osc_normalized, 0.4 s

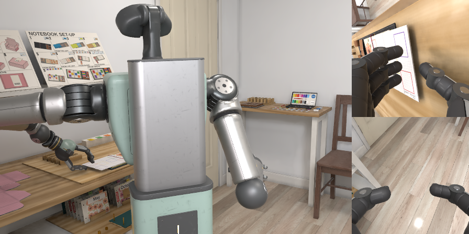R 386 -500 728, 78 -35 -53, -41 -91 0, 48, tips 0 -34 129, 23 103 129, 0 32 131, -23 100 131. L 446 218 847, 17 -73 -66, -16 64 -75, 22, tips 0 21 145, 23 -19 146, 0 -19 146, -23 -19 147. Base. Camera -1006 245 1300, 94 -28 -19, -29 -96 -3

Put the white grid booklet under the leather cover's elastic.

[0.000, 0.000, 0.000, 0.000, 0.000, 0.000, 0.24, 0.000, 0.000, 0.000, 0.000, 0.000, 0.000, 0.000, 0.000, 0.000, 0.000, 0.000, 0.000, 0.014, -0.025, -0.002, -0.008, -0.002, -0.022, 0.64, 0.000, 0.000, 0.000, 0.000, 0.000, 0.000, 0.000, 0.000, 0.000, 0.000, 0.000, 0.000, 0.000, 0.000, 0.000]
